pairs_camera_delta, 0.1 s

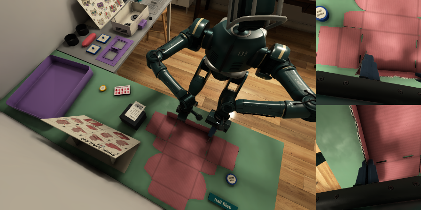R 151 79 948, 4 46 89, -44 80 -40, 3. L 282 156 851, -18 76 62, -84 -45 31, 0. Base. Camera 1720, -4 -47 -88

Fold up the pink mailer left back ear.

R: position x=+0 y=+0 z=+0 rotation rx=+0.1 ry=+0.1 rz=+0.0 grip=-3 | L: position x=+8 y=+22 z=-24 rotation rx=+0.4 ry=+9.9 rz=+13.4 grip=+1 | base forward=+0 left=+0 turn_left=+0.0
